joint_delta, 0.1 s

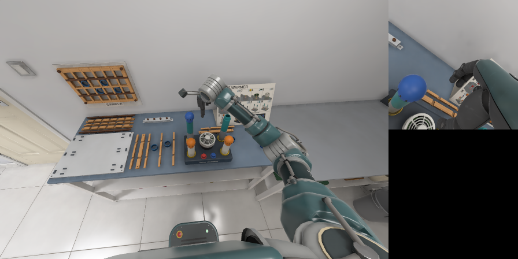R joints 53 30 -47 100 32 -89 46, 616 -92 330, 0 0 -100, 100 0 0, 64, tips 15 7 124, 23 86 125, 6 86 125, -10 39 64, -21 39 59. Torso joints 853. Base. Camera 130 -10 788, 62 -6 -78, -9 -100 0

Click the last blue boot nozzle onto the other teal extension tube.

R476565530503535542460499t500500500m500500500r500501501l500500501 B500500500
